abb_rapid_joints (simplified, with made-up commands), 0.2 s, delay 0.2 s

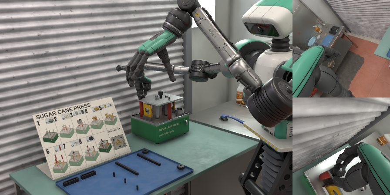R joints 48 63 -27 53 24 -101 93, 387 -720 228, 0 0 -100, -52 -85 0, 28, tips 15 25 125, 24 68 125, 5 68 125, -10 41 57, -22 41 51. L joints 89 41 -44 95 62 -109 38, 504 207 526, 0 0 -100, -100 0 0, 96, tips 15 12 123, 21 -106 124, 4 -106 125, -13 -107 122, -28 -104 102. Torso joints 446. Base. Camera 688 1153 739, -17 -95 -26, -98 18 -4
T_ROB_R: MoveAbsJ [47.9,63.2,-26.7,53.1,24.0,-101.3,92.8], v10, fine, tool0;
T_ROB_R: g_MoveTo 27.6;
T_ROB_R: Set_thumb [14.8,25.1,124.6];
T_ROB_R: Set_index [24.4,67.7,125.4];
T_ROB_R: Set_middle [5.3,67.8,124.7];
T_ROB_R: Set_ring [-9.9,41.5,56.7];
T_ROB_R: Set_little [-21.6,41.4,51.4];
T_ROB_L: MoveAbsJ [88.9,40.8,-44.2,95.1,62.3,-108.9,38.2], v10, fine, tool0;
T_ROB_L: g_MoveTo 96.0;
T_ROB_L: Set_thumb [15.1,12.0,123.1];
T_ROB_L: Set_index [21.1,-105.7,124.2];
T_ROB_L: Set_middle [4.0,-106.2,125.3];
T_ROB_L: Set_ring [-12.5,-106.9,121.5];
T_ROB_L: Set_little [-28.1,-104.4,102.2];
Set_torso [446.3];
Set_base [0.0,0.0,0.0];

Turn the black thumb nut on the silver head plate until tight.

T_ROB_R: MoveAbsJ [48.0,63.1,-26.9,53.0,23.7,-101.5,92.7], v10, fine, tool0;
T_ROB_R: g_MoveTo 33.7;
T_ROB_R: Set_thumb [14.9,21.4,124.6];
T_ROB_R: Set_index [24.4,70.7,125.4];
T_ROB_R: Set_middle [5.3,69.8,124.7];
T_ROB_R: Set_ring [-9.9,40.5,58.7];
T_ROB_R: Set_little [-21.6,40.4,53.4];
T_ROB_L: MoveAbsJ [88.9,40.8,-44.1,95.2,62.3,-109.0,38.3], v10, fine, tool0;
Set_base [-0.1,0.0,0.0];
